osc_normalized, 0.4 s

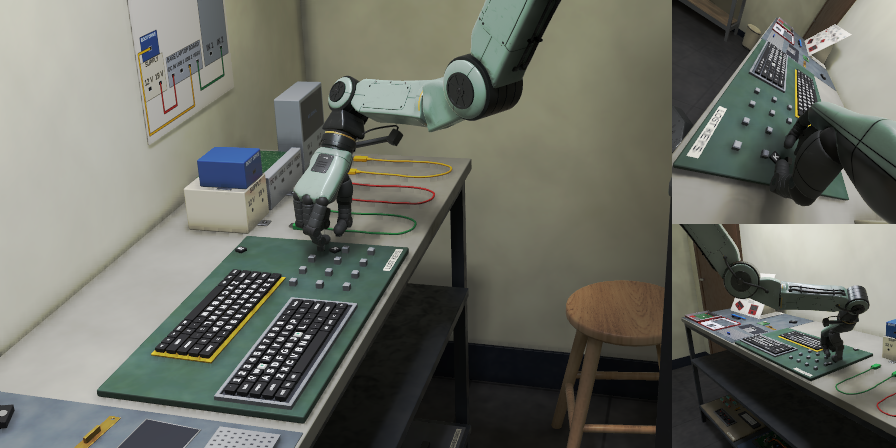R 547 -117 32, 0 0 -100, 19 98 0, 11, tips 22 35 129, 23 78 130, 8 52 90, -13 48 80. Camera -204 1417 782, 40 -83 -39, -91 -41 -7

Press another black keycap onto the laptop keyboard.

[-0.011, 0.004, -0.021, 0.003, -0.002, -0.007, 0.81, 0.000, 0.000, 0.000, 0.000, 0.000, 0.000, 0.000, 0.000, 0.000, 0.000, 0.000, 0.000]
